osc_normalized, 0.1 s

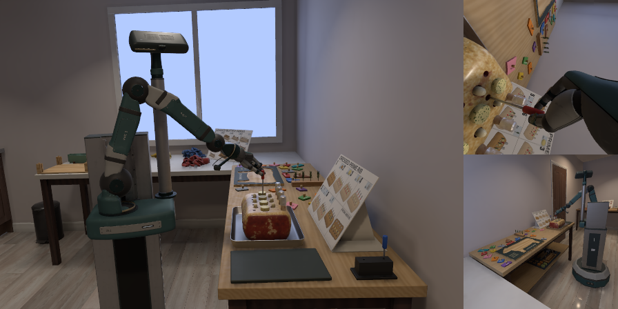R -1 573 223, 45 64 -62, -82 58 0, 2, tips 15 35 124, 16 58 125, 7 45 63. Base. Camera 1293 188 559, -96 19 -19, 20 98 -3

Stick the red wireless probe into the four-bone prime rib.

[0.002, -0.005, -0.014, 0.000, 0.000, 0.000, 1.00, 0.000, 0.000, 0.000, 0.000, 0.000, 0.000, 0.000, 0.000, 0.000, 0.000, 0.000, 0.000]
